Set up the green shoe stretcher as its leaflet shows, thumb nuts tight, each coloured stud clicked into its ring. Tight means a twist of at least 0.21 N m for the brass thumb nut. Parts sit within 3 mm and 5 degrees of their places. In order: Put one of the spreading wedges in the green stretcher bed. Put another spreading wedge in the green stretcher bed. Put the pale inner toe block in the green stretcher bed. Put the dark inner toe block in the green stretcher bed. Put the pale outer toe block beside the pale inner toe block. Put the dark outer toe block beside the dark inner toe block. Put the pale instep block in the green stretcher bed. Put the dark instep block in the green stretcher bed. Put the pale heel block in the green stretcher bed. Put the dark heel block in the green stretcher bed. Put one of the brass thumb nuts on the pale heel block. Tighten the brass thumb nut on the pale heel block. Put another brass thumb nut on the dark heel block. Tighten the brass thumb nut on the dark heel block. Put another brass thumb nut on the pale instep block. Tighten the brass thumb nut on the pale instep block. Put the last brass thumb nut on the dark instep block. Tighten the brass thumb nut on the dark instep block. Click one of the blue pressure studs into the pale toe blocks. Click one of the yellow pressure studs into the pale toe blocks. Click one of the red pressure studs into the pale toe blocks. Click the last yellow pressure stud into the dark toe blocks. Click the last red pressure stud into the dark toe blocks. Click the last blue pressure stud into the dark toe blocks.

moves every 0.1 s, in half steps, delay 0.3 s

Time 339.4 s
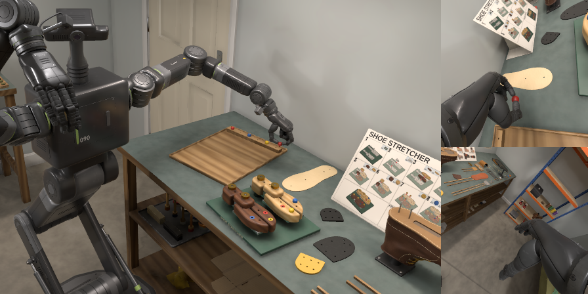C528 R417609483500600500573500432096t515488623i521606624m504606625r487607622l472604602e352622493 L570722675500600500407500536005t518468607i518440608m506455564r490458556l478458551e478652716

L488498359499568502500m500500502r500500502l501501501
L488498356499568502500
L488498359498566499500
L488498359498566499500e563530412
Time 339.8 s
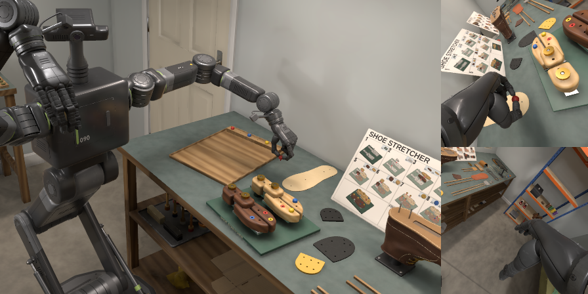C528 R417609483500600500573500432096t515488623i521606624m504606625r487607622l472604602e352622493 L568722647500600501432500573005t518468607i518440608m506455564r490458557l478458552e488657709

L488496359498566499500e566526396
L488496359500566500500t499497497i501505497r500500499
L489502368501562498500t499496497i501506497m500500499l500499499
L490508379500558500500t499495497m500500498r500499498
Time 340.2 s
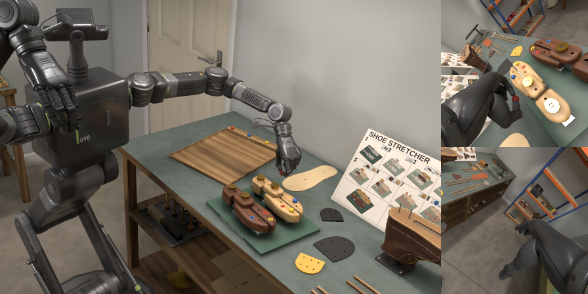C528 R417609483500600500573500432096t515488623i521606624m504606625r487607622l472604602e352622493 L565723619499600500472500596005t518468607i518440608m506455565r490458558l479459552e501664694

L493526417500540500500t500495497i501508496
L493538451500524500500
L495530483
Lt499497498i501506497l500500499
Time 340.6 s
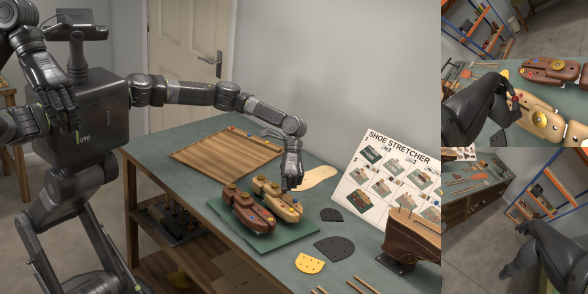C528 R417609482500600500573500432096t515488623i521606624m504606625r487607622l472604602e352622493 L564724593499600500513500599005t518468607i518440608m506455564r490457557l478458552e511669670

L500498503t499499499i501504498l501500500
L499498502498500499500m500500501r500501501l501501501
Lm500500502
Lr500501502l500501502
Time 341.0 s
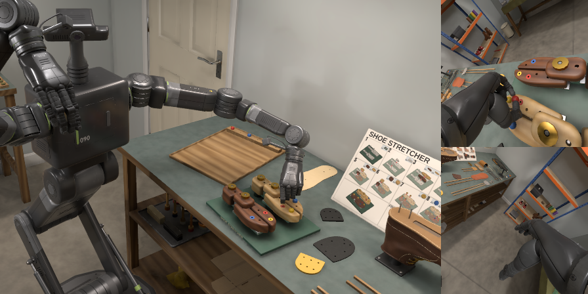C528 R417609483500600500573500432096t515488623i521606624m504606625r487607622l472604602e351622493 L563729589499600500519500598005t518468607i518440608m506455563r490457556l478458551e513672661

L500500500
L500508500
L498512499
L498514499
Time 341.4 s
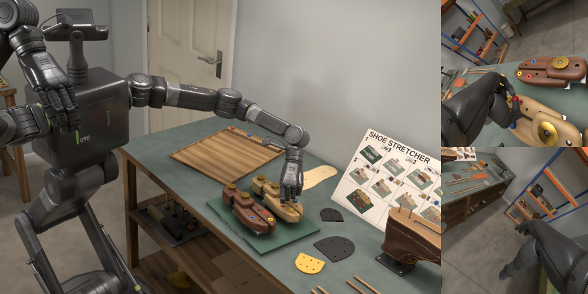C528 R417609482500600500573500432096t515488623i521606624m504606625r487607622l472604602e352622493 L563729589500600500520500598006t518468607i518440608m506455565r490458558l478459553e513673661

L498510499
L500508500
L500504500
L500504500
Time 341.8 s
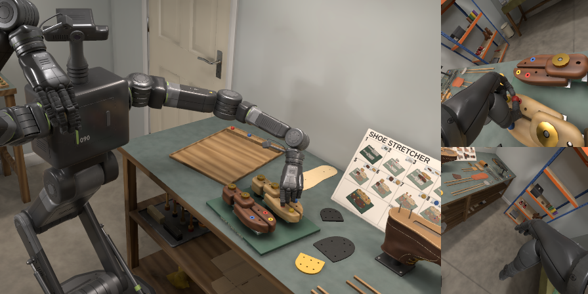C528 R417609482500600500573500432096t515488623i521606624m504606625r487607622l472604602e352622493 L564732589500600500520500598006t518468607i518440608m506455565r490458558l478459553e513674660

L498502499
hold
hold
L497502500t500497498i501505498m500501501
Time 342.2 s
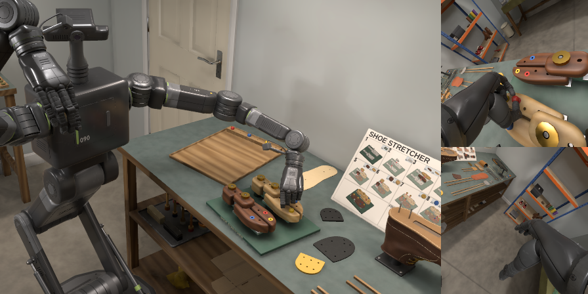C528 R417609482500600500573500432096t515488623i521606624m504606625r487607622l472604602e352622493 L564733589500600500519500598006t518468607i518440608m506455565r490458558l478459553e513674659

L497504500t500494496i501508496
L497504500t501491495i502511494m500500499r500500499l500499499
L497504500r500499498
L497508500m500499498l500499498
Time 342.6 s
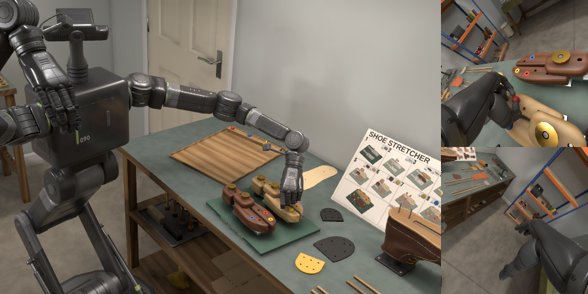C528 R417609482500600500573500432096t515488623i521606624m504606625r487607622l472604602e352622493 L564734589500600500520500598005t518468607i518440608m506456566r490458558l478459553e513675659

L497510500t500490494
L497516500t500489494i502511494m500500499r500500499
L497524500t500487492i502513492
L497530500t501485491i502515491m500500499
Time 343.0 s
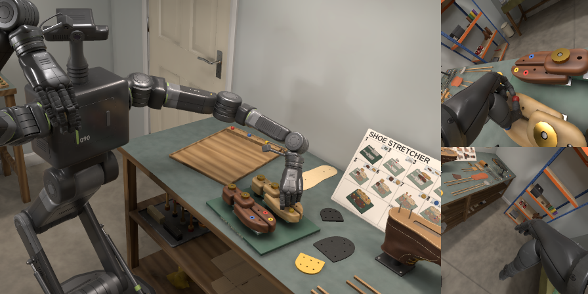C528 R417609483500600500573500432096t515488623i521606624m504606625r487607622l472604602e352622493 L564735589500600499519501598005t518468607i519441608m506455564r490457557l478458552e512675659

L497536500t502482491i503517490e501506493
Lt502481490i503520489e501506493
Lt502478488i504521488
Lt502478488
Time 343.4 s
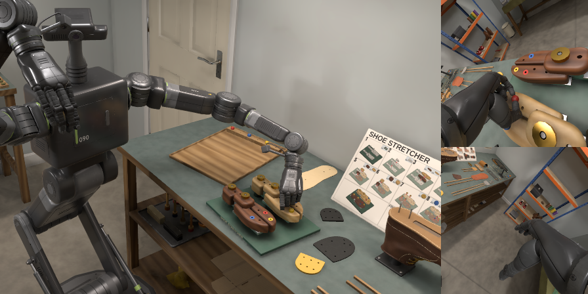C528 R416609483500600500573500432096t515488623i521606624m504606625r487607622l472604602e352622492 L564736589500600498519502598006t518468606i519440606m506455563r490457556l478458551e512676659

L496532499
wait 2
L496518499t501482491i503518491
L496506499t501484492i503516493
L496500499t501486493i502514494
L497494497t501487493i502513494
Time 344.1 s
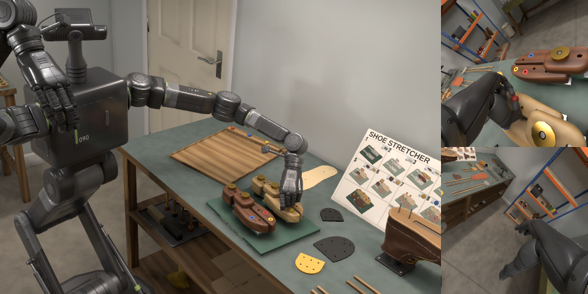C528 R416609483500600500573500432096t515488623i521606624m504606625r487607622l472604602e352622493 L564736589501600498519502598006t518468606i519440606m506455563r490457556l478458551e513675659

L498492499t501488493i502512494
L498490499t501489493i502511494
Lt501489494i502510495
Lt501490494
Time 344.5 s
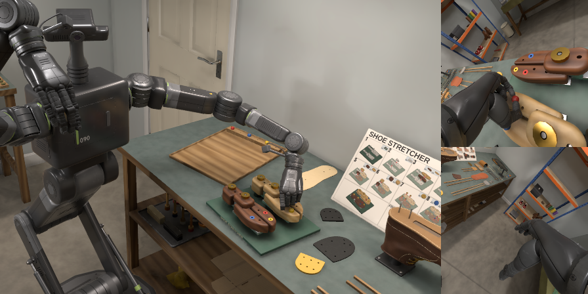C528 R417609482500600500573500432096t515488623i521606624m504606625r487607622l472604602e352622493 L564735589500600500520500598006t518469607i518441608m506455563r490457556l478458551e513675659

Lt500490494
hold
L497492500
hold
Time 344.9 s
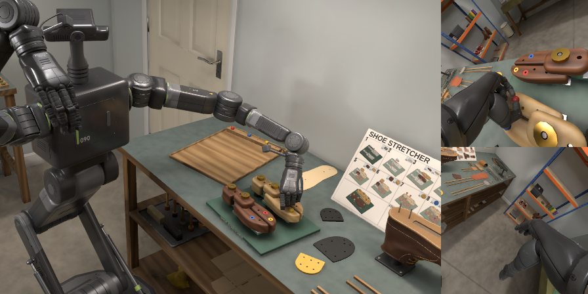C528 R417609482500600500573500432096t515488623i521606624m504606625r487607622l472604602e352622493 L564735589500600500520500598005t518469608i518441608m506455563r490457556l478458551e513675659

hold
Lt500495497i501505497
Lt500501500i500501500
Li500499500
Lt500502500i500498500
Lt500503500i499495500m500500501r500500501l500500501
Lt500505500i499493500m500501505r500501502l501502503
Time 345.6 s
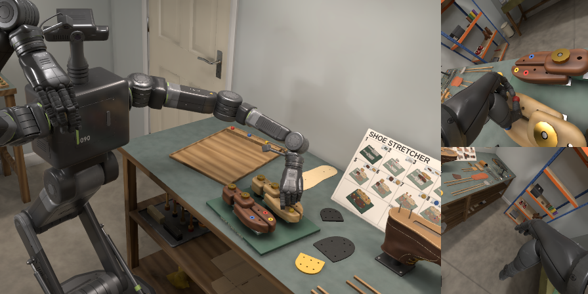C528 R417609483500600500573500432096t515488623i521606624m504606625r487607622l472604602e352622493 L564735589500600499519501598006t518469608i518441609m506455563r490457556l478458551e513675660

Lt499502499i499494499m500501506r500502506l500501503
Lm500500506r500501504l501502505
Lm500500506l500500504
Lm500500505r500500502
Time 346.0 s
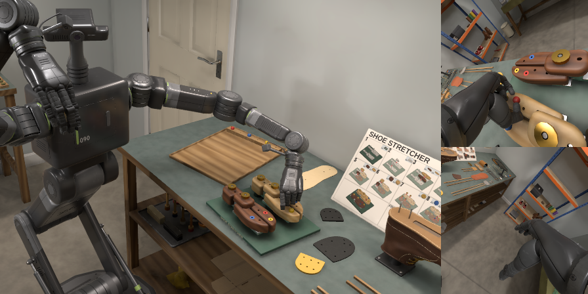C528 R417609482500600500573500432096t515488623i521606624m504606625r487607622l472604602e352622493 L564734589500600500520501598013t518473607i517434608m506456567r490459559l478460553e513674659

L499482502l500500502
L499456502m500500502r500500502
L498436522500490500500r500500502
L496436559501472498500r500500502l501500501
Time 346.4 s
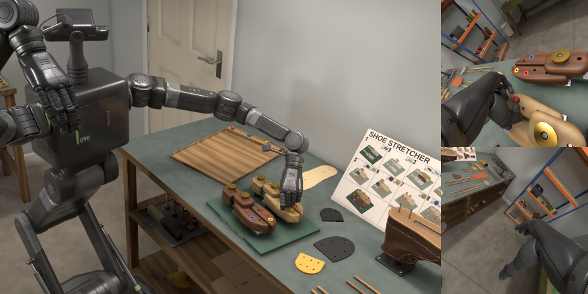C528 R417609482500600500573500432096t515488623i521606624m504606625r487607622l472604602e352622493 L564734589500600500520500598013t517473607i517433608m506456573r490459562l478460557e513674659

L496452600500454500500r500500502
L495474627500440500500
L495492637500434500500r500501501l500501501
L495498640500432500500
